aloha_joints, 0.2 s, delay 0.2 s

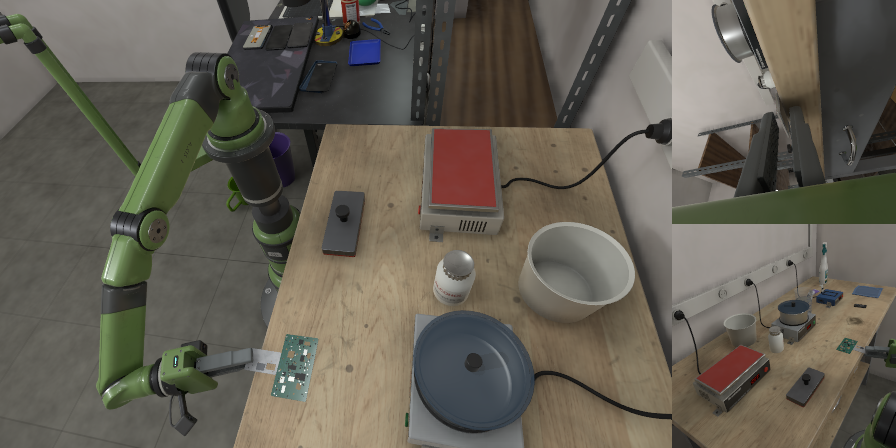R joints 51 97 35 18 140 -99, 442 -208 1, 42 91 0, 0 0 -100, 15. Camera 713 -139 616, -54 25 -80, 57 81 -12
[0.888, 1.698, 0.603, 0.311, 2.450, -1.726, 0.14]

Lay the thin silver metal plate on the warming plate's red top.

[0.888, 1.699, 0.603, 0.311, 2.450, -1.726, 0.00]
